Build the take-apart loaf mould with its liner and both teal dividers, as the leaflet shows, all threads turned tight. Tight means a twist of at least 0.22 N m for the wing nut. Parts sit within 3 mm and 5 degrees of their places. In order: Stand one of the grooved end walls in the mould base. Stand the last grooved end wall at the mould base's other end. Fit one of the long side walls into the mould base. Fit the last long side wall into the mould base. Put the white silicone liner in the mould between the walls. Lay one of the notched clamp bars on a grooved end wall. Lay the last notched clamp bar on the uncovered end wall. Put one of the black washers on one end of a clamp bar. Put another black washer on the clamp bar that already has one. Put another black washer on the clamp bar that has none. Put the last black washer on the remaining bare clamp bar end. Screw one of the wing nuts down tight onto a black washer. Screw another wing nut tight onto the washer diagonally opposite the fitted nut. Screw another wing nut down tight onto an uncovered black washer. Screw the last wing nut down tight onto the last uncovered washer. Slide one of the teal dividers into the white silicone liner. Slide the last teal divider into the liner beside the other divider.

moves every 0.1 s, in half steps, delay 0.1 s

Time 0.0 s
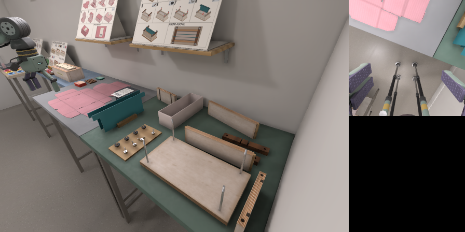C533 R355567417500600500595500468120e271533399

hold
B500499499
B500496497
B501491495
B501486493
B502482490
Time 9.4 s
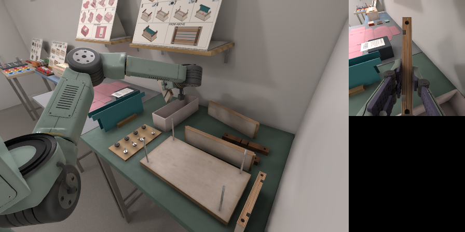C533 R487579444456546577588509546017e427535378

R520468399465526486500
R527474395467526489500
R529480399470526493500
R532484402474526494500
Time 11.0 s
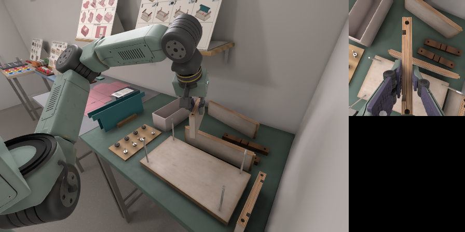C533 R516568359520591537594494466017e425533377

R540494404500524496500e563492492
R538494403503522499500e587504492
R538496403505522503500e594498482
R537496407509520504500e590482467
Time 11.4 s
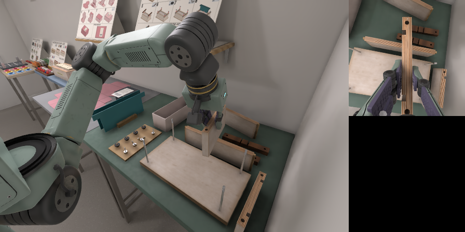C533 R524567338528590533586491449017e440532376

R532492416512516503500e591492465
R526494430510514502500e579500468
R518504451505510503500
R507510475504506502500
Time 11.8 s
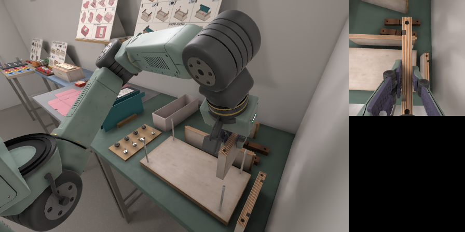C533 R532566320530589536579499438017e460530369

R502514490
hold
R500504500
hold
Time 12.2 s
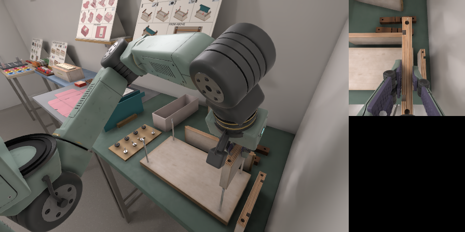C533 R533569316530588536577500436017e463529367

hold
hold
R499502502498500499500
R499506502
R499508502
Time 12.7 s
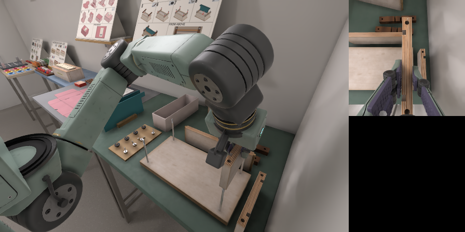C533 R533570316530588535577499436017e463530367

R500508500
R500510500
R500512500
R500508500
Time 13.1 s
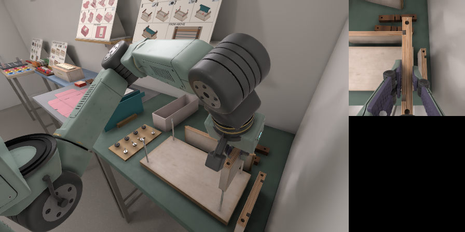C533 R533572317530588536577499436017e463531368

hold
hold
R500512500
R500526500
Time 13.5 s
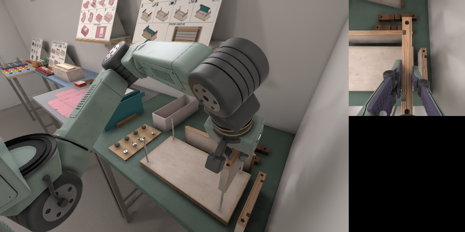C533 R533573317530588535577499436017e463531368

R500540500
R500552500
R500578500
R504580502
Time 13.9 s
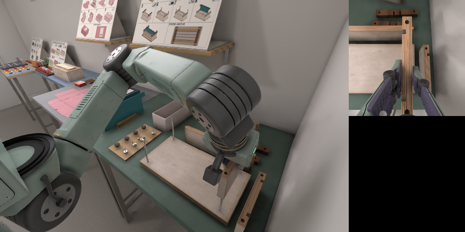C533 R533583317531588536577499436017e463533369

R500560500
R500550500
R500538500
R500524500500500500514
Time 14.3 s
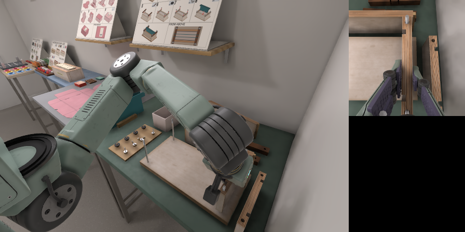C533 R533596317530588536577499436017e466538371

hold
hold
hold
hold
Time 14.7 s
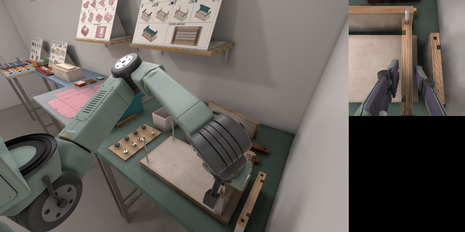C533 R533598317530588536577499436031e466539371

hold
R500486500
R500468500e496492498
R500446500e495488497
R501434503
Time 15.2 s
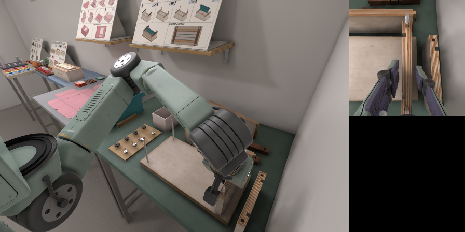C533 R533596317530588536577499436031e466538371

R502438501
R503452499499500502497
R510468489491500505500
R518484480483500508500
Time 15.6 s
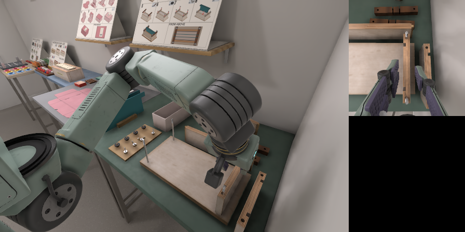C533 R533581317530589535577499436031e464534369

R528494469475502511500
R533504462467502513500
R529518467464502516500
R519530474466502517500
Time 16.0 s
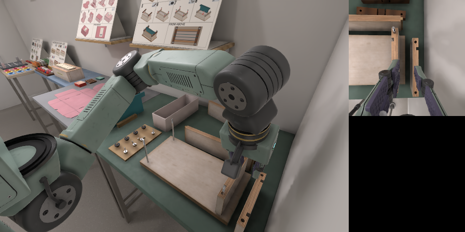C533 R539579310523596518577494436028e470539369

R508538484472502518500
R502540492481502518500
R500534496491500514500
R498524499498500508500
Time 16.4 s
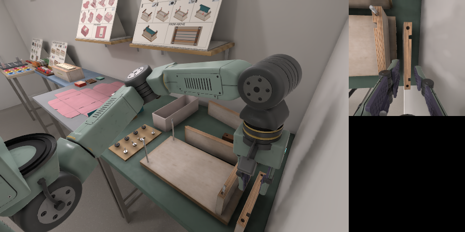C533 R541587306509600496577491437028e474549371

R498512499
R500504500
hold
hold
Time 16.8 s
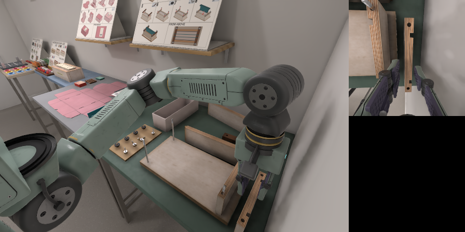C533 R541591306505600495577493437028e475551370

R502508496
R503518495
R502528496
R501532498
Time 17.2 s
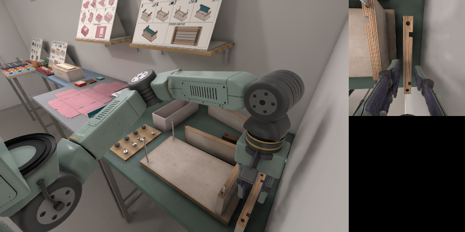C533 R542593305505600495577493437028e476552370

R500532500
R500534500
R502528501
R499518502
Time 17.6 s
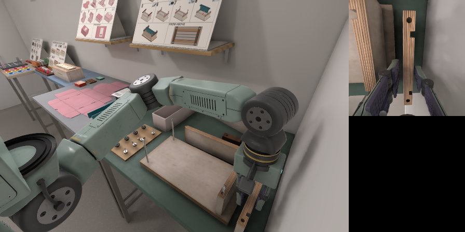C533 R542601305505600496577493437028e476555371

R499508502
R500502500
hold
R501500498500500500472
hold
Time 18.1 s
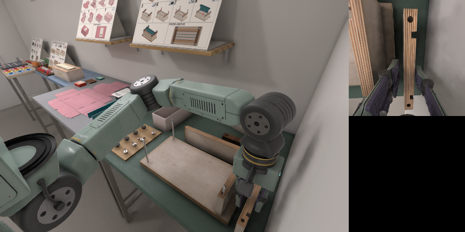C533 R542602305505600495577493437028e476556372

R500500500
hold
hold
hold
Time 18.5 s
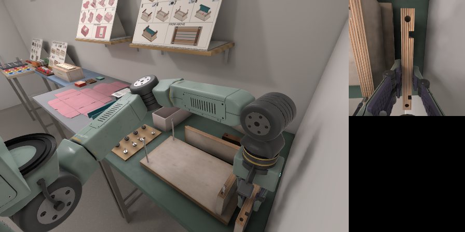C533 R542602305505600495577493437017e476556372

hold
hold
hold
hold
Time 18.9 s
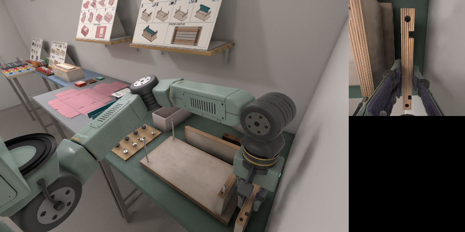C533 R542602305505600496577493437017e476556372

R500486500498500499500
R500468500497500497500
R501442503492500490500
R499418506488500483500
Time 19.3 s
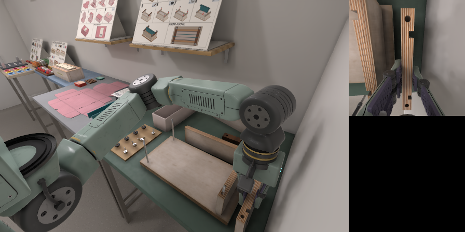C533 R542598305507600494577490437017e475555372

R488400516488500483500
R475392526488500488500
R463400538493500492500
R454414547495500496500
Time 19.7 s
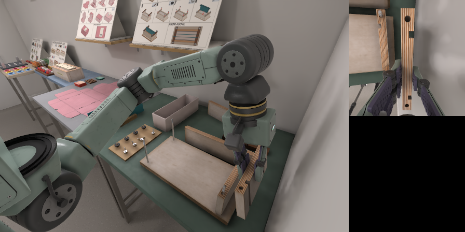C533 R538576310519597485575476439017e466551376

R444440553500502500500
R436464561505502504500e432484519
R422484574507500508500e409480520
R408494585510500511500e389476517
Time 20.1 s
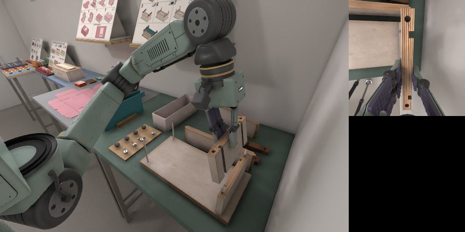C533 R525564322519597485575476438017e453547380

R402500591509500513500e382482511
R400502592508500515500e380482502
R400502592510500516500e382484494
R404502588511500514500e386476480
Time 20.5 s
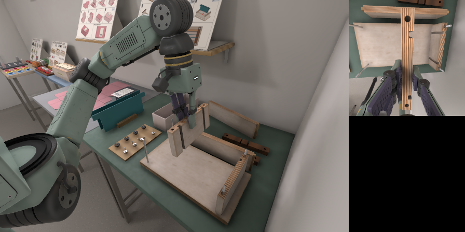C533 R503564342510599492576487437017e427543382

R408506583510500511500e392484476
R419506575508500510500e405482471
R441508556507500510500e434488476
R457512540506500507500e458502487
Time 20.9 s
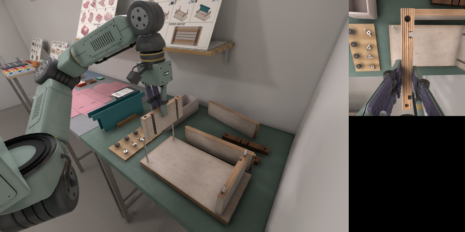C533 R484565359502600498577497436017e404540377

R477518520
R491518509
R498512504
hold
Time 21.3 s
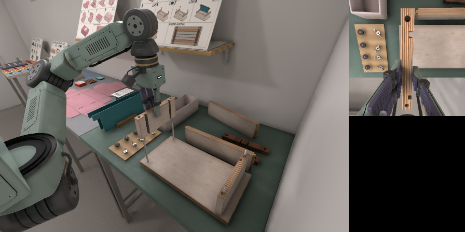C533 R480568363501600500577500436017e397542376

hold
hold
R498504499e494494495
R496508498498498499500e485490489
R498508499e485488489
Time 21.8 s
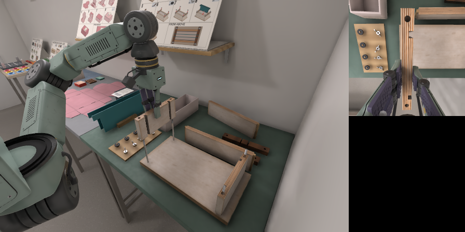C533 R480569363500600500577500436017e397541376

R500508500e489488490
R500510500e492494494
R498512499e495502497
R500508500e497504501
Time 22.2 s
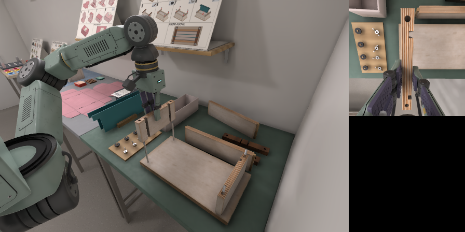C533 R480572363501600499577499437017e394539374

hold
hold
hold
R500512500
R500526500
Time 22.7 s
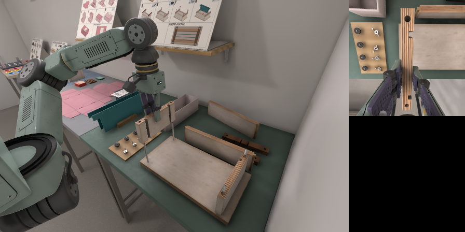C533 R480572363501600499577499437017e394540374

R500540500
R500552500
R500562500
R498566499e490528507
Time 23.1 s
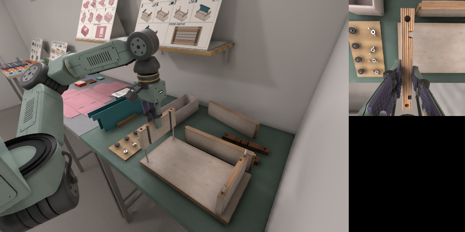C533 R480581363501600499577499437017e393544375

R500562500e489522504
R500552500
R500536500
R500520500500500500514
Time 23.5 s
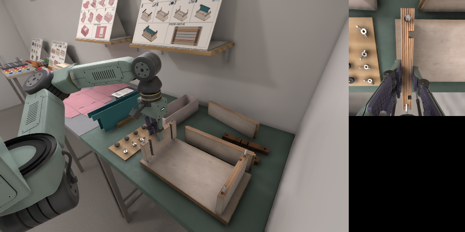C533 R480595363501600499577499437017e391550377

R498510499
hold
hold
hold
